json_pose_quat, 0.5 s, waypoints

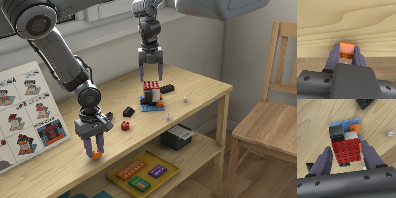R 333 -14 115, 0 0 -100, -65 -76 0, 65. L 199 394 31, -1 0 -100, -21 -98 0, 30. Base. Camera -604 938 719, 63 -62 -47, -72 -70 -3
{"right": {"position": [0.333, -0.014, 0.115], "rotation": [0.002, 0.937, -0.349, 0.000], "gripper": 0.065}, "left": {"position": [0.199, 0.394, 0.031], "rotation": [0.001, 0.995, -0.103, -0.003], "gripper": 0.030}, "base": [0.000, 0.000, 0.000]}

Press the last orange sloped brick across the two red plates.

{"right": {"position": [0.338, -0.137, 0.112], "rotation": [0.003, 0.940, -0.341, 0.000], "gripper": 0.030}, "left": {"position": [0.228, 0.277, 0.075], "rotation": [-0.001, 0.919, -0.394, -0.005], "gripper": 0.000}}
